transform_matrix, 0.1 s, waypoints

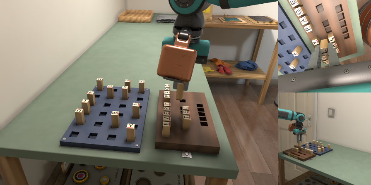R 666 271 107, 0 1 -100, -77 -63 -1, 17. Camera 299 655 371, 72 -49 -49, -56 -83 1
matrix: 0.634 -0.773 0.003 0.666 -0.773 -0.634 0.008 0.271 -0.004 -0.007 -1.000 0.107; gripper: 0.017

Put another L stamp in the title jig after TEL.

matrix: 0.751 -0.660 -0.002 0.663 -0.660 -0.751 -0.002 0.249 0.000 0.002 -1.000 0.103; gripper: 0.000
